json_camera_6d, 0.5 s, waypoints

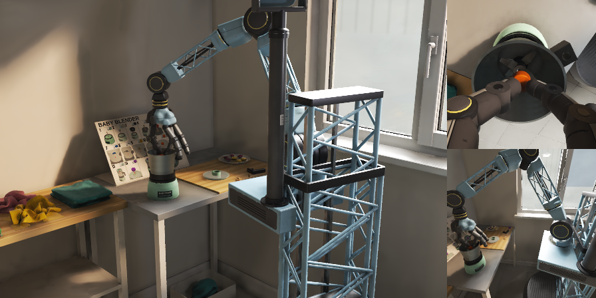R -251 3 2140, 1 96 27, 92 9 -37, 4, tips 0 -13 176, 30 99 175, 0 15 179, -30 95 175. Base. Camera 776, 0 -96 -27
{"arm": {"position": [-0.251, 0.003, 2.140], "rotation": [0.384, -0.251, 0.888, 0.923, 0.095, -0.373], "gripper": 0.004, "thumb": [0.000, -0.013, 0.176], "index": [0.030, 0.099, 0.175], "middle": [0.000, 0.015, 0.179], "ring": [-0.030, 0.095, 0.175]}, "base": [0.000, 0.000, 0.000]}

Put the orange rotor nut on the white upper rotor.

{"arm": {"position": [-0.251, 0.021, 2.144], "rotation": [0.393, -0.250, 0.885, 0.920, 0.098, -0.380], "gripper": 0.000, "thumb": [0.000, 0.001, 0.170], "index": [0.030, 0.099, 0.175], "middle": [0.000, -0.008, 0.169], "ring": [-0.030, 0.095, 0.175]}, "base": [0.000, 0.000, 0.001]}
